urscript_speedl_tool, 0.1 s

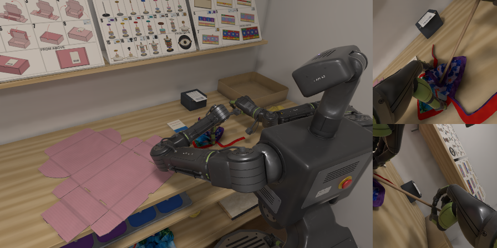R 262 612 1048, -26 56 79, -63 -72 30, 0, tips 19 37 106, 22 52 108, 7 45 63, -10 42 56, -22 42 51. L 121 703 914, 1 100 0, 44 0 -90, 96, tips 15 9 123, 20 -107 124, 4 -133 118, -15 -128 112, -34 -116 94. Base. Camera 1466, 1 57 82, 100 -2 0

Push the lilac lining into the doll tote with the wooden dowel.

speedl(in_tool([0.018, -0.013, 0.002, 0.03, -0.03, 0.03]), a=5) # right
rq_move(255) # right
set_thumb([0.000, 0.000, 0.000]) # right
set_index([0.000, 0.000, 0.000]) # right
set_middle([0.000, 0.000, 0.000]) # right
set_ring([0.000, 0.000, 0.000]) # right
set_little([0.000, 0.000, 0.000]) # right
speedl(in_tool([0.000, 0.000, 0.000, 0.00, 0.00, 0.00]), a=5) # left
rq_move(1) # left
set_thumb([0.000, 0.000, 0.000]) # left
set_index([0.000, 0.000, 0.000]) # left
set_middle([0.000, 0.000, 0.000]) # left
set_ring([0.000, 0.000, 0.000]) # left
set_little([0.000, 0.000, 0.000]) # left
set_base([0.000, 0.000, 0.00])
